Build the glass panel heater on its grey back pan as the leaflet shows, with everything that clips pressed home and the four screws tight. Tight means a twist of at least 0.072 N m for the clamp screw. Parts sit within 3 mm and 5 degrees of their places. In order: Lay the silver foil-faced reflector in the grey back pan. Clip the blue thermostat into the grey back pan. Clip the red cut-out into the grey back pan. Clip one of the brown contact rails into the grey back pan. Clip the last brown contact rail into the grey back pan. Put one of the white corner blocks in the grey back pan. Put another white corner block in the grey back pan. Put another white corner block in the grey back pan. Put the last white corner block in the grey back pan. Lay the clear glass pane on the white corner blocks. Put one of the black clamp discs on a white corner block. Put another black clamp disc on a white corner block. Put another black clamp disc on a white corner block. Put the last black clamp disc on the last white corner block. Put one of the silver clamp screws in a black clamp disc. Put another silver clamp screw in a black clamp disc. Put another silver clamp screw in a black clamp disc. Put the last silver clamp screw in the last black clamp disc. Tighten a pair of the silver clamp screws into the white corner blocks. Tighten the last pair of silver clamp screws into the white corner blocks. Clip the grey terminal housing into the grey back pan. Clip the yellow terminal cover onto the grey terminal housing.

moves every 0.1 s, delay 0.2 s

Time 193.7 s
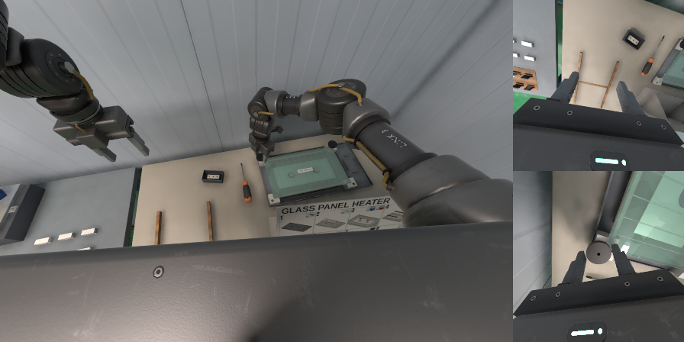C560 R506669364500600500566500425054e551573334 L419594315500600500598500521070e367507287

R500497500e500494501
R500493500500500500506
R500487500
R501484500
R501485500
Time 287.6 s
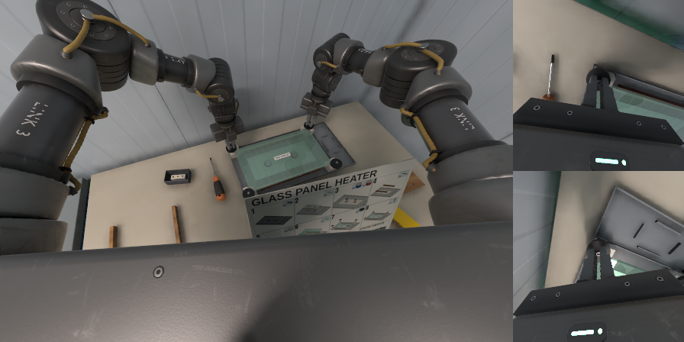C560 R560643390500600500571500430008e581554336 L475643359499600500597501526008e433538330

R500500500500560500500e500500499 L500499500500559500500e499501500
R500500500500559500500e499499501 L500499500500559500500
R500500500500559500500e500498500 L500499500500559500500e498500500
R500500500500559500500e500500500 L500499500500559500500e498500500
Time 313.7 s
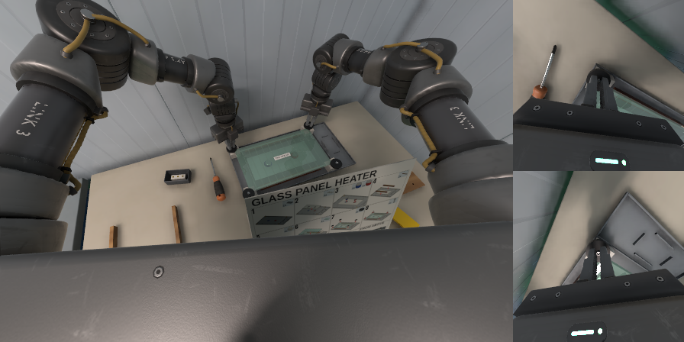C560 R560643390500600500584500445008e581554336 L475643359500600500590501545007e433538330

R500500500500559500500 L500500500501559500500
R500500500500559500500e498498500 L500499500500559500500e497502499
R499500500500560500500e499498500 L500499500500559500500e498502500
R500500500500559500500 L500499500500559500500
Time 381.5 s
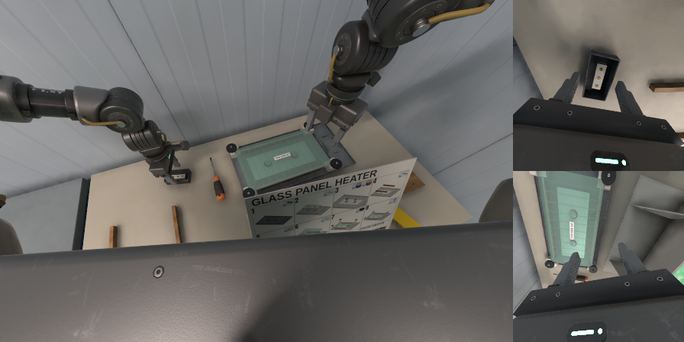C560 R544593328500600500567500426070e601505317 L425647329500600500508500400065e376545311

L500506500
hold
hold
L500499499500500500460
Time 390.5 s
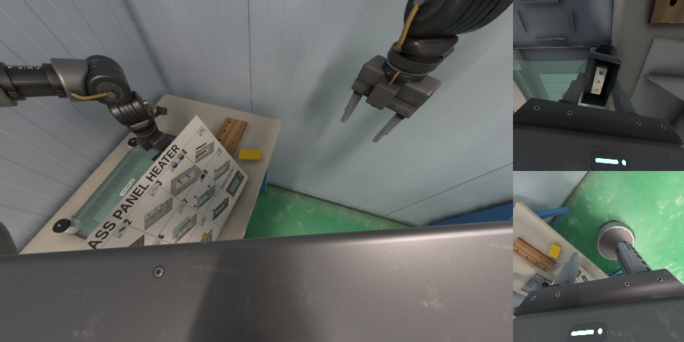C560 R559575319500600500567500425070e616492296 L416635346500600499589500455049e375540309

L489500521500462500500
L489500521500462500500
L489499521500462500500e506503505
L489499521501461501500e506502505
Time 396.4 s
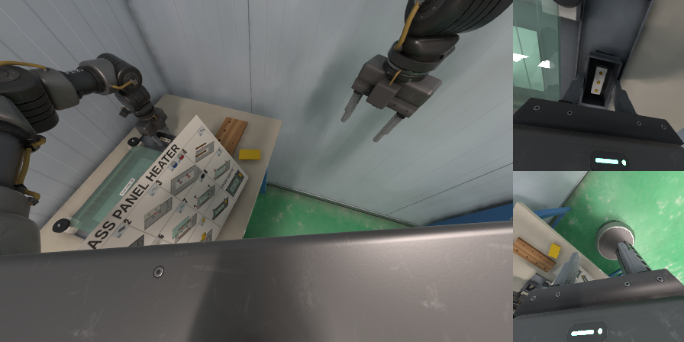C560 R559575319500600500567500426070e616492296 L402647373501600500533500594049e388554319

L500486500
L501484500
L503485499
L505489498
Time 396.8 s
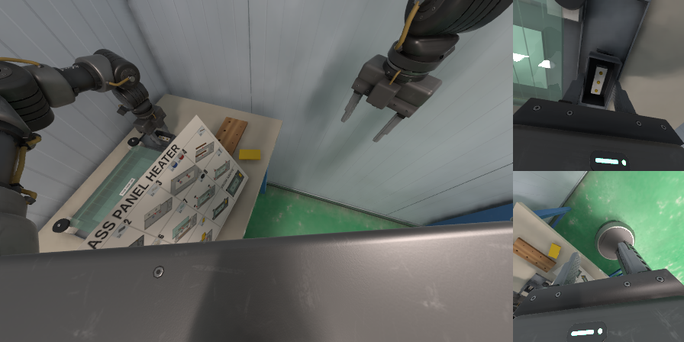C560 R559575319500600500567500426070e616492296 L402643373501600500533500594049e387552318

L506494498
L506498498
L504500499
hold
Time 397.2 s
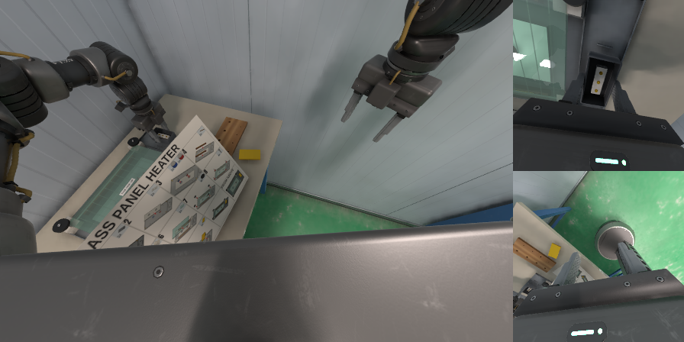C560 R559575319500600500567500426070e616492296 L404640373500600500533500594049e386550318

hold
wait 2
L497501501
L493504502
L493509502
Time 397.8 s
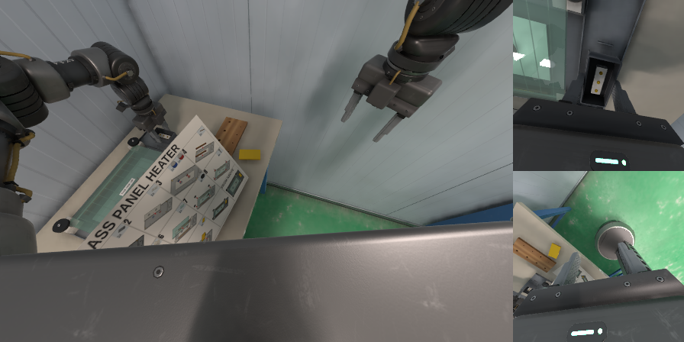C560 R559575319500600500567500426070e616492296 L404640373501600500533500594049e387550318

L496514501
L499514501
L500512500
L500508500
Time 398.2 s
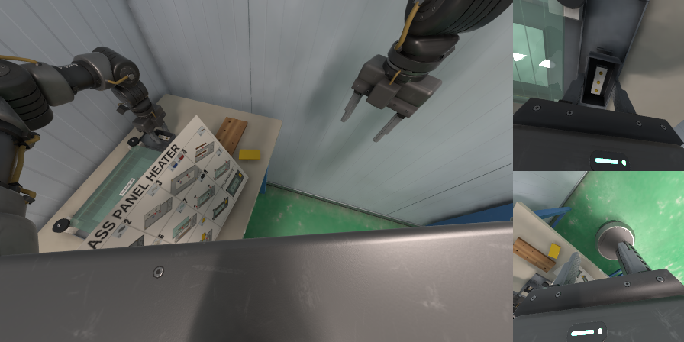C560 R559575319500600500567500426070e616492296 L402645373501600500533500594049e387553319

L500506500
L500503500
hold
hold
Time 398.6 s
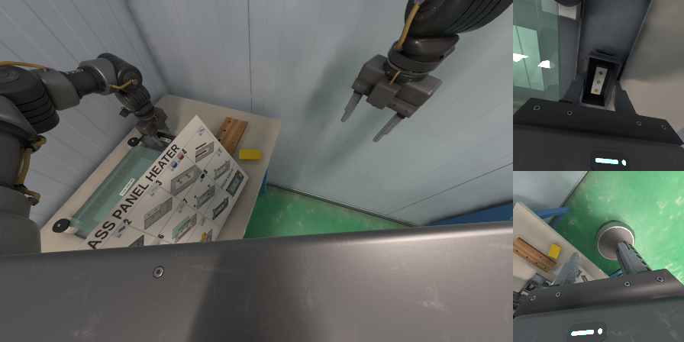C560 R559575319500600500567500426070e616492296 L402647373500600500533500594049e388555319

hold
L500502500
L500505500500500499500
L500509500
L500512499
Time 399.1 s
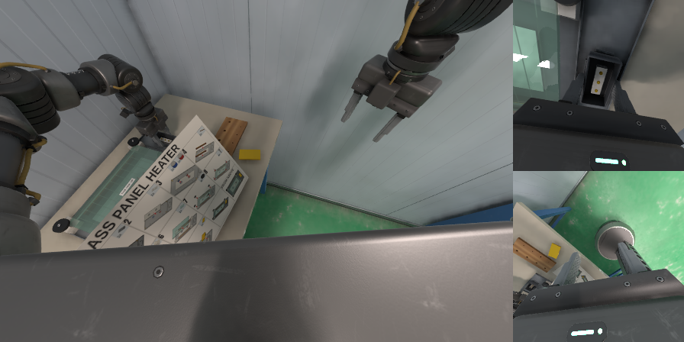C560 R559575319500600500567500425070e616492296 L402648373501600500533500594049e388555319

L500515499
L500517499
L500518499499500499500
L500517499
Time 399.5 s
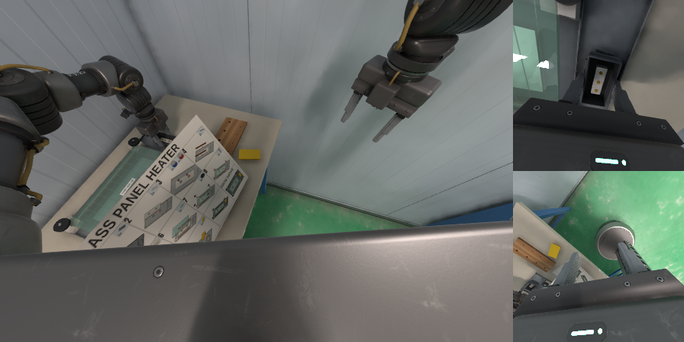C560 R559575319500600500567500426070e616492297 L402648375501600501533499594049e387556320

L500514499
L500511499
L500507499
L500503499e498498499
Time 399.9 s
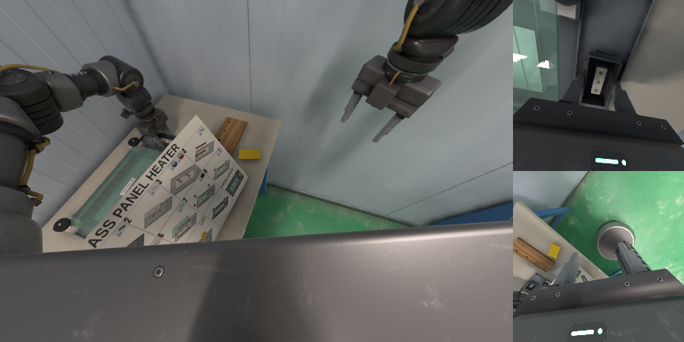C560 R559575319500600500567500426070e616492297 L402648374500600500533500595049e388556320

L500500499e499494500
L500498499e499496500
hold
hold
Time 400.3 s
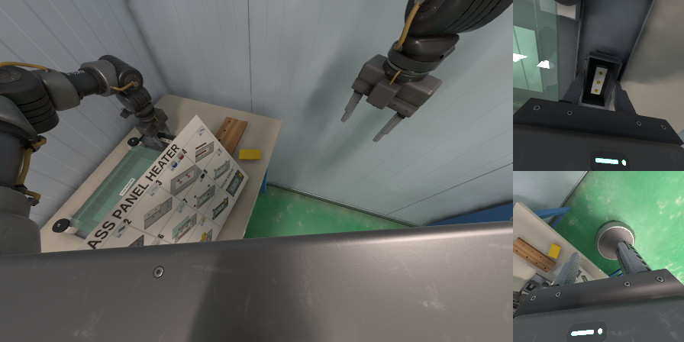C560 R559575319500600500567500425070e616492296 L402648373500600500533500595049e388554319

hold
L501498499500500499511
hold
hold
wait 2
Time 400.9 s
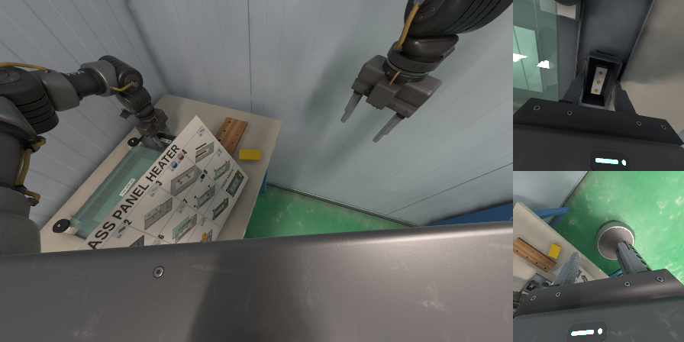C560 R559575319500600500567500426070e616492296 L402648373501600500533500595059e387554318

hold
L499499501
L499496500
L501490500
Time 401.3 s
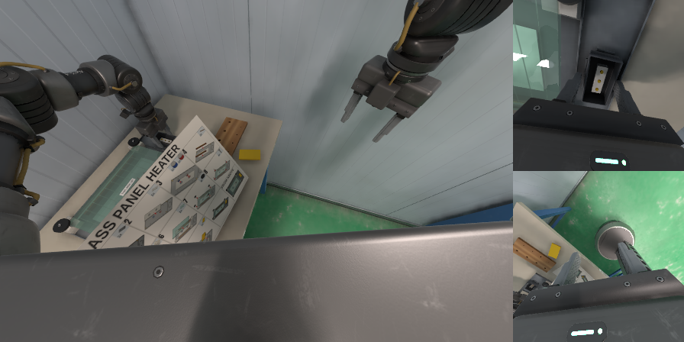C560 R559575319500600500567500426070e616492296 L402648373501600500533499595060e387554319

L502484499
L506480500
L512479500499499500500
L524482502499498500506
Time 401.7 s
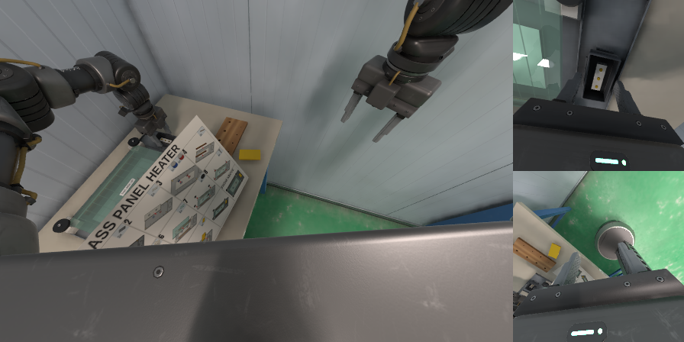C560 R559575319500600500567500426070e616492296 L403644373501600500533499595060e386551318

L537488502500497500500e517489508
L549494502500497500500e524490512
L556498502500497500500e530495514
L560500502500496500500e534500515
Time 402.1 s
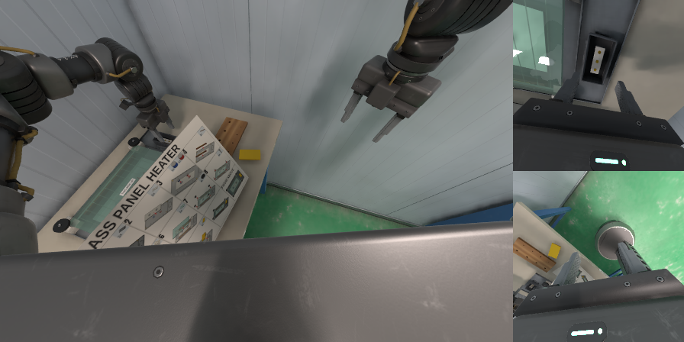C560 R559576319500600500567500425070e616492296 L413638374501600500530500595066e392547321

L561500502500496500500e537500515
L562499502500496500500e541495515
L562499501500496500500e544497513
L562499498500495500500e543502511
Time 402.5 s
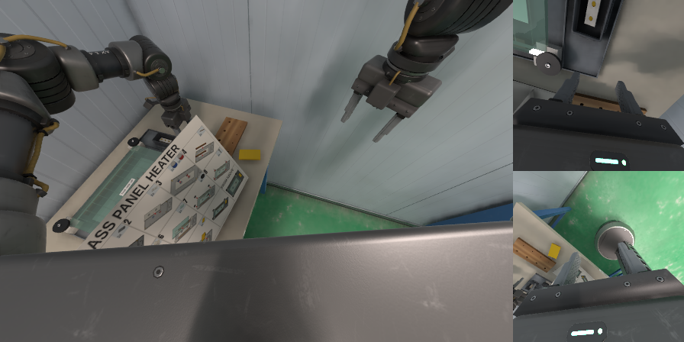C560 R559576319500600500567500426070e616492296 L435638374501600500525500597066e406546327

L563500494500495500500e542505509
L561498490500494500500e540502507
L559501485500494500500e540496505
L557499479500493500500e536495503
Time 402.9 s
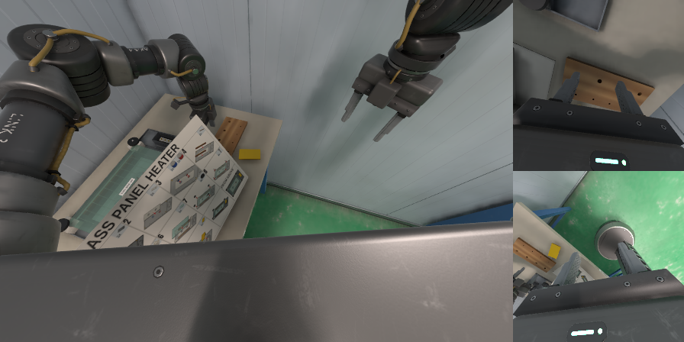C560 R559575319500600500567500426070e616492296 L459637373501600500519500598066e422547330

L552499475500493500500e532497501
L546501472500494500500e528498500
L538504473500494500500e522498500
L529508478500495500500e518502500
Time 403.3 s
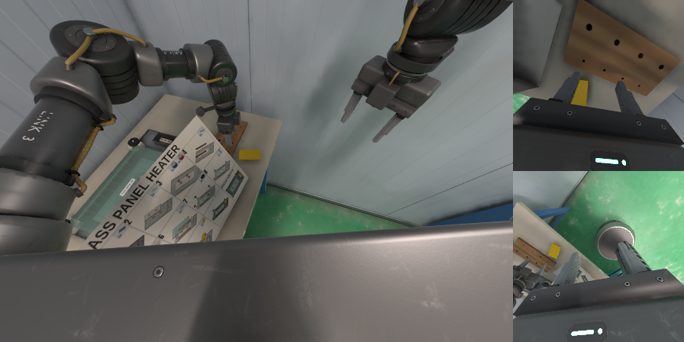C560 R559575319500600500567500426070e616492296 L480637364500600500510500600066e435545331

L521515483500496500500
L514518489
L508517494
L504515497
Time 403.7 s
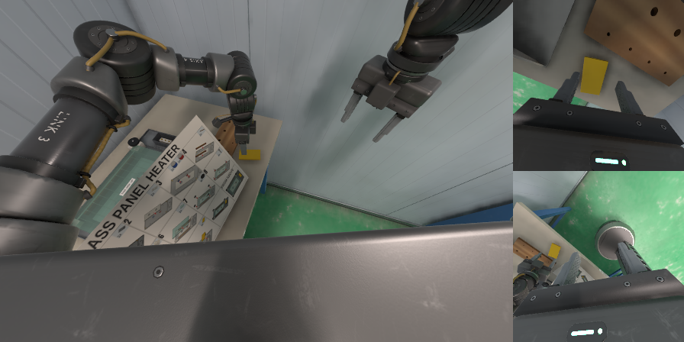C560 R559575319500600500567500426070e616492296 L491641356500600501504500600066e441548331

L502510498
L501506499
L500502500500499499500
hold
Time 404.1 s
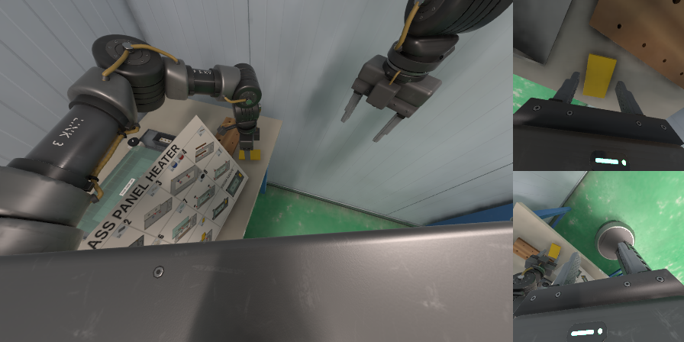C560 R559575319500600500567500426070e616492296 L493646355500600500504500600066e443551330

hold
hold
hold
L502502500
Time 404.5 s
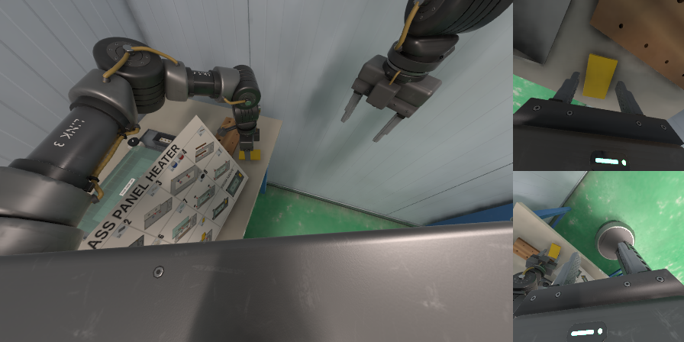C560 R559575319500600500567500426070e616492296 L493646355501600500503500600066e442551331

L504504500500500501500
L504508500
L502511500
L500511500
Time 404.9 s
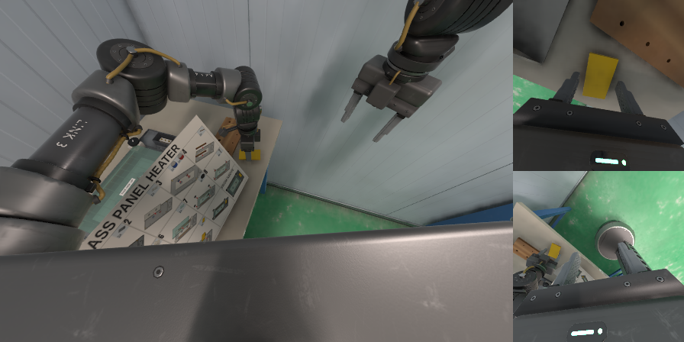C560 R559575319500600500567500425070e616492296 L494648355500600500503500600066e444552330

L499509500
hold
hold
hold
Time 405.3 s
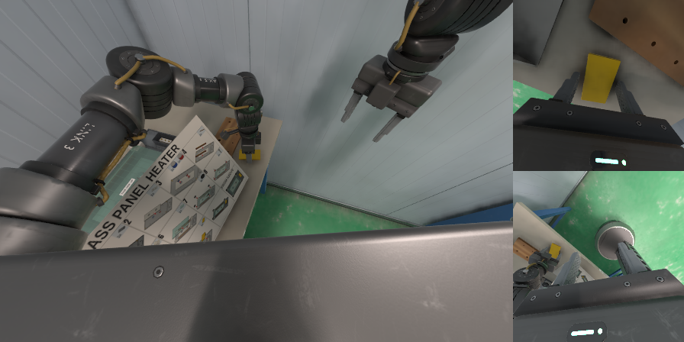C560 R559575319500600500567500426070e616492296 L494651355500600500503500600066e445555330

L501500500500500500460
L500500500500500500460
L500500499500500500460
L500500499500500500460
L500500500500500500490
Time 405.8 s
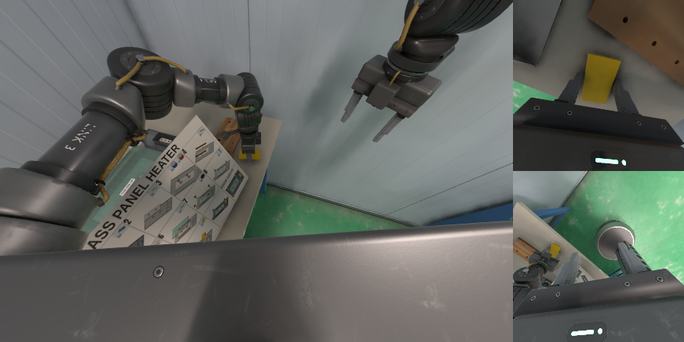C560 R559575319500600500567500426070e616492296 L494651355500600500503500600049e445555330

L500500500500500500490
L500500500500500500490
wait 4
L500497500
L500493500
L499485501
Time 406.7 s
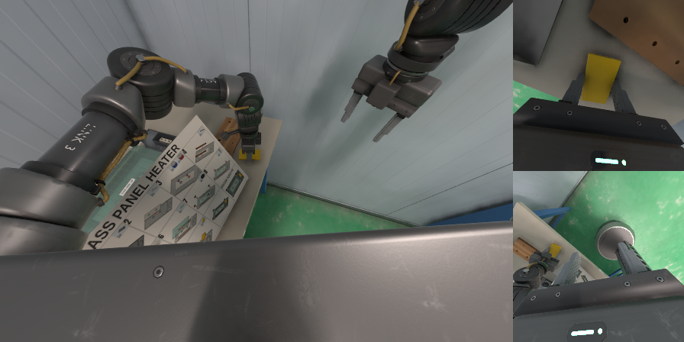C560 R559575319500600500567500426070e616492296 L494651355500600500503500600048e445555330

L497478501
L493472505500501500500
L487471510500502500500
L477476518500504500500
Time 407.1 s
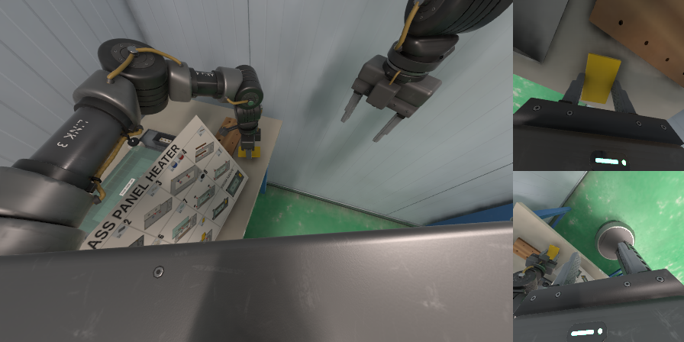C560 R559575319500600500567500426070e616492296 L493644356500600500503500600048e443550330

L467484524500506500500e481483500
L457492528499507500500e477488500
L451496529500508500500e474491499
L445500525500507500500e467497499
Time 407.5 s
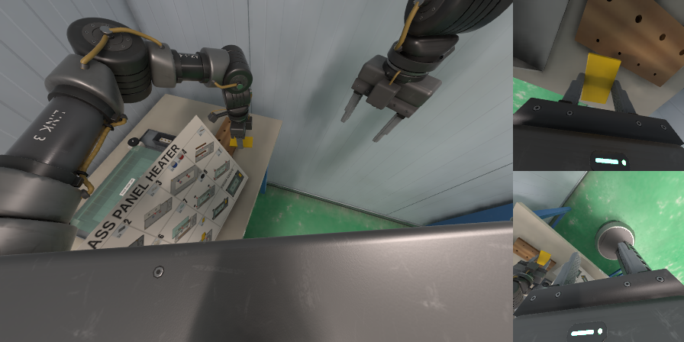C560 R559575319500600500567500425070e616492296 L482637364500600500510500599048e436544331

L442500519500507500500e463495497
L439499512500506500500
L439500507500506500500
L438499503500505500500
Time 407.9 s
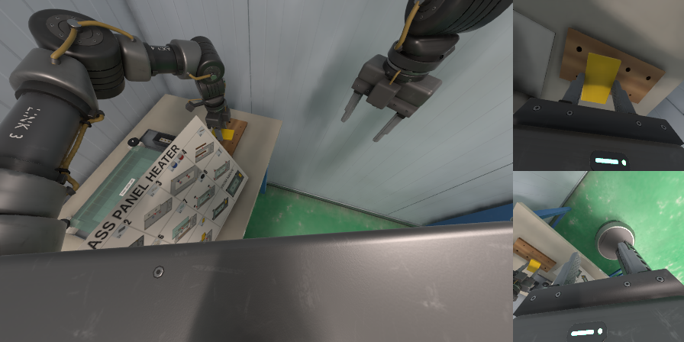C560 R559575319500600500567500426070e616492295 L460636372500600500519500598048e423541330

L438500500500505500500
L438500498500505500500
L439500497500504500500
L440500496500504500500e464493486
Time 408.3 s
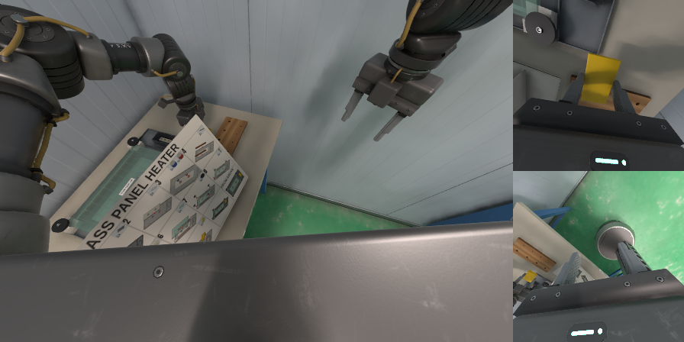C560 R559575319500600500567500426070e616492295 L437636373500600500526500597048e406540326

L444500496500504500500e466499486
L452500497500504500500e471502487
L459503497e476508489
L470505498500502501500e486504493
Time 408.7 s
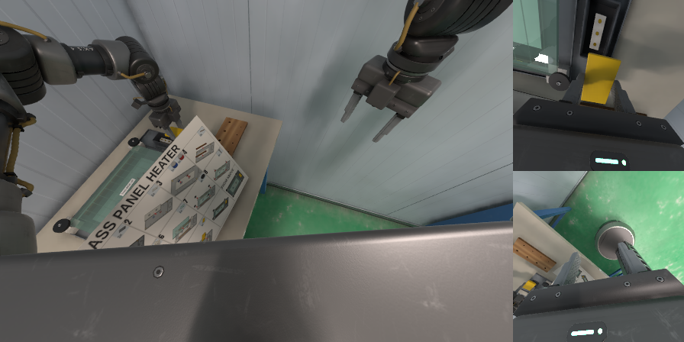C560 R559576319500600500567500425070e616492296 L416637372501600500531500595048e393540321

L480506499
L490506500
L496504500
L500503499
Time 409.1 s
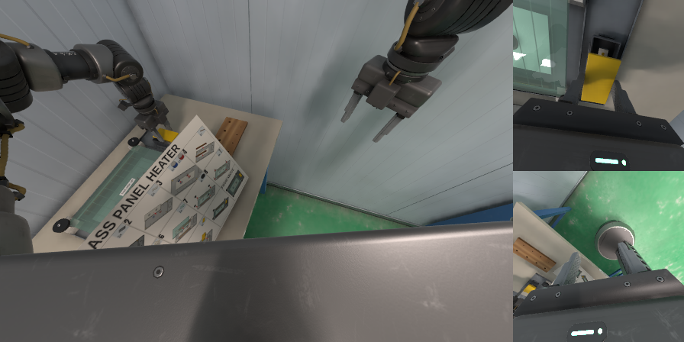C560 R559575319500600500567500425070e616492296 L407639372500600500533500594048e389542319

hold
L500500500
hold
hold
hold
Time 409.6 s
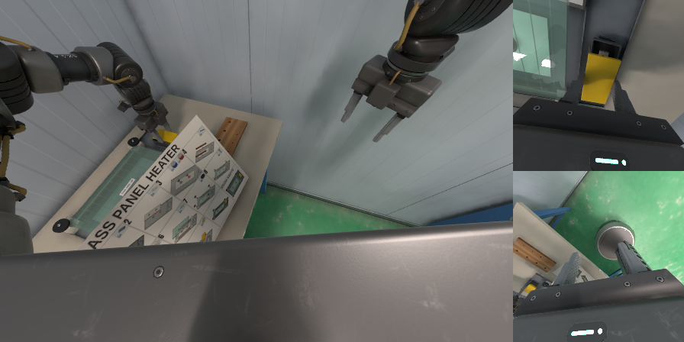C560 R559575319500600500567500426070e616492296 L406639372500600500533500594048e389542319

L497501501
L493501503
L489503504500500499500
L488504504
L491507502e496512499
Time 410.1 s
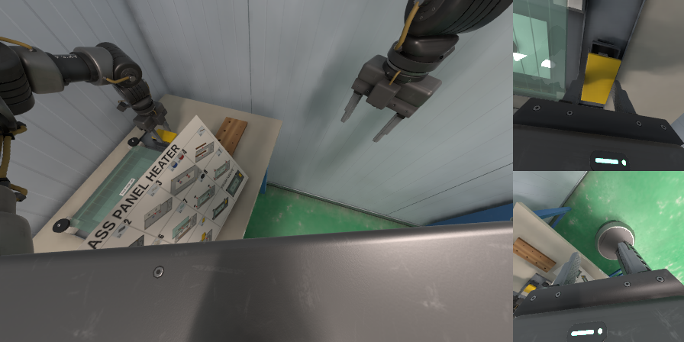C560 R559575319500600500567500426070e616492296 L404640373500600500533500594048e389543319

L496507501
L499507500
L500505500
hold
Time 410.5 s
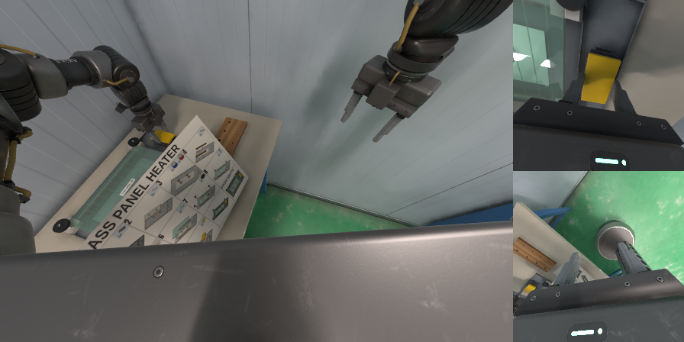C560 R559575319500600500567500425070e616492296 L402643373501600500533500594048e388547319

hold
hold
L500502500
L500505500
L500508500
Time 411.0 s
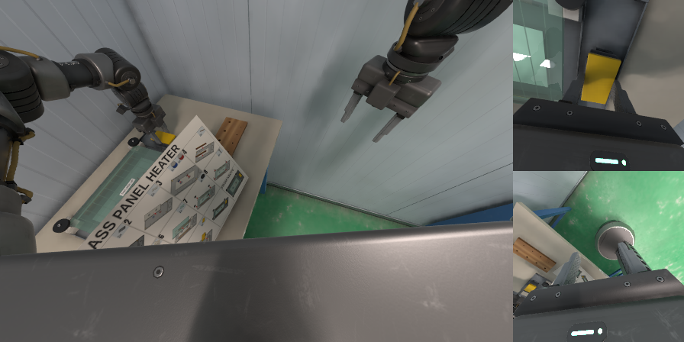C560 R559575319500600500567500426070e616492296 L402644373501600500533500594048e388547319

L500510500
L500513500
L500514500
L500515500
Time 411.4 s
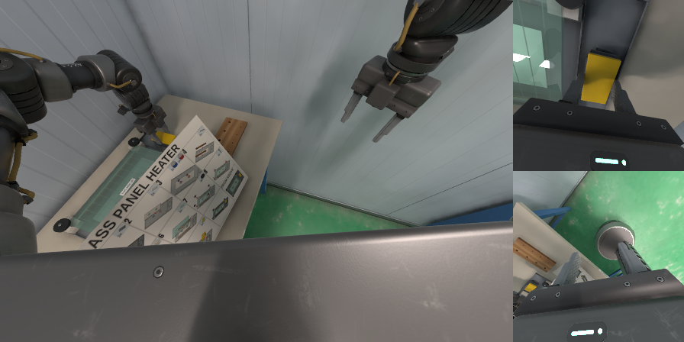C560 R559575319500600500567500425070e616492297 L402644374500600500533500594048e388548320

L500514500
L500510500
L500506500
L500502500
